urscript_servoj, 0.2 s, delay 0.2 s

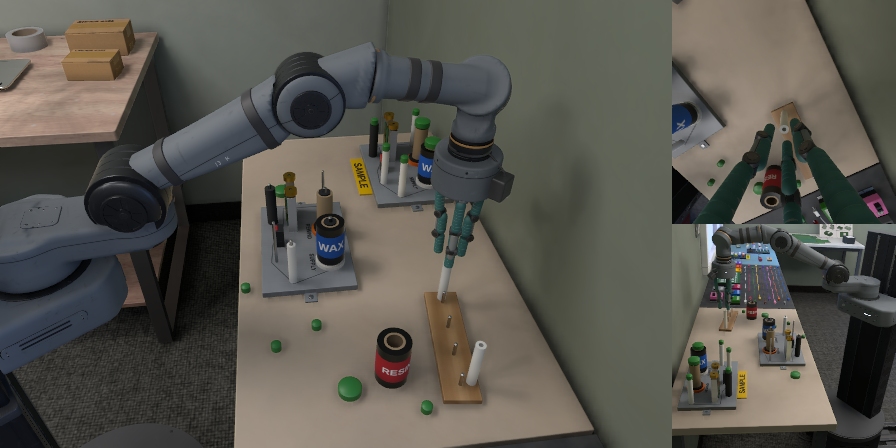R joints 27 7 56 43 -30 98 49, 604 -352 125, 0 0 -100, 91 -40 0, 29. Torso joints 712. Base. Camera 11 -723 718, 52 58 -62, 75 -66 0
servoj([0.4763, 0.1296, 0.9705, 0.7564, -0.5175, 1.7027, 0.8627])
rq_move(197)
set_torso([0.712])
set_base([0.000, 0.000, 0.0000])

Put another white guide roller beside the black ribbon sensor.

servoj([0.4484, 0.1683, 0.9833, 0.8398, -0.4663, 1.5773, 0.9030])
rq_move(213)
set_base([0.000, 0.000, 0.0001])
